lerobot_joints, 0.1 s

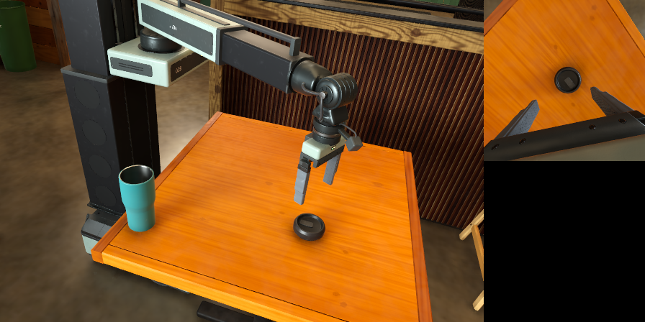R joints 30 226 0 -90 -5, 700 -369 874, 0 0 -100, -42 -91 0, 110. Torso joints 630. Camera 752 -1102 1415, -26 79 -56, 93 36 7
{"j1.pos": 29.5, "j2.pos": 225.6, "j3.pos": -0.1, "j4.pos": -89.7, "j5.pos": -5.0, "grip.pos": 100, "t1.pos": 629.9}

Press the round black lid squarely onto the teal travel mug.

{"j1.pos": 29.5, "j2.pos": 225.6, "j3.pos": -0.1, "j4.pos": -89.7, "j5.pos": -5.0, "grip.pos": 100, "t1.pos": 602.0}
